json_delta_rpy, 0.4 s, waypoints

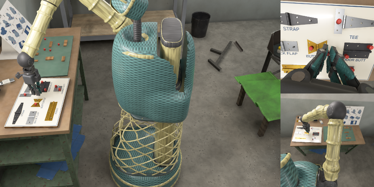R 643 111 76, 0 -1 -100, -18 -98 1, 8. Base. Camera -41 1354 1208, 4 -74 -67, -100 -5 0

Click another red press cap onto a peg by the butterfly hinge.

{"arm": {"position": {"x": 1.5, "y": 15.1, "z": -12.9}, "rotation": {"roll": 0.2, "pitch": 0.1, "yaw": -0.2}, "grip": 0.04}}
